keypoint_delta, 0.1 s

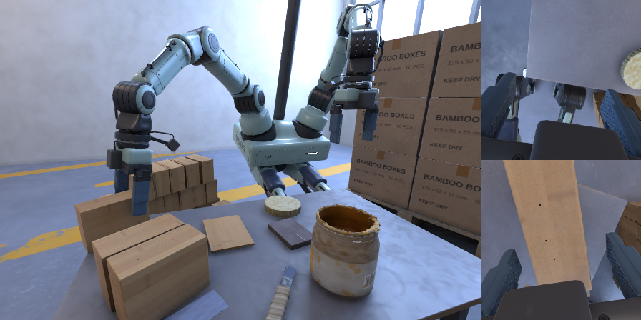R -246 220 472, -13 98 -12, -70 0 71, 94. L 294 105 612, 0 100 0, -96 0 -28, 94. Camera 292, 0 26 97, 100 1 0

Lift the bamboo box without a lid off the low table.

R500500500476499525525500475
